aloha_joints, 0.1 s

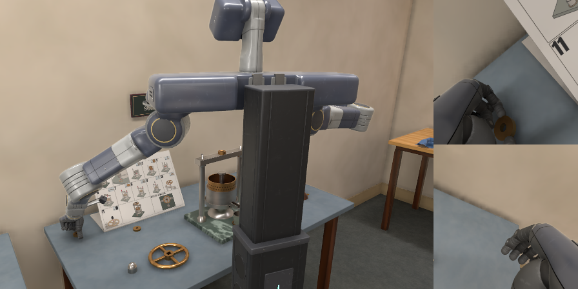R joints 72 85 -80 81 78 -62 9, 561 -421 354, 0 1 -100, 100 0 0, 54, tips 15 12 124, 21 81 125, 4 81 125, -13 82 122, -27 84 110. L joints 64 55 -105 42 63 -19 15, 537 497 2, 0 0 -100, -95 -31 0, 17, tips 17 -22 107, 17 -64 108, 6 -43 65, -10 -41 58, -21 -41 52. Torso joints 662. Base. Camera -752 391 740, 90 -34 -28, -35 -94 2
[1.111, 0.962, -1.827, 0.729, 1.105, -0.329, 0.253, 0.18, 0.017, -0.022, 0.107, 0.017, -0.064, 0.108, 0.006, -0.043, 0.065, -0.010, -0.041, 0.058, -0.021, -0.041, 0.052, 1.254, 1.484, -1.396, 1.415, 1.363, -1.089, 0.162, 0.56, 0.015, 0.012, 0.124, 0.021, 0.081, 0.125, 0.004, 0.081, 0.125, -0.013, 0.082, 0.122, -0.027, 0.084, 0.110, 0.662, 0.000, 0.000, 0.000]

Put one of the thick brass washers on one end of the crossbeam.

[1.197, 0.999, -1.845, 0.881, 1.039, -0.388, 0.289, 0.16, 0.016, -0.022, 0.106, 0.019, -0.060, 0.106, 0.006, -0.044, 0.066, -0.011, -0.042, 0.057, -0.021, -0.041, 0.053, 1.258, 1.484, -1.395, 1.420, 1.363, -1.090, 0.163, 0.56, 0.015, 0.013, 0.124, 0.021, 0.081, 0.125, 0.004, 0.081, 0.125, -0.013, 0.083, 0.122, -0.027, 0.084, 0.110, 0.662, 0.000, 0.000, 0.000]
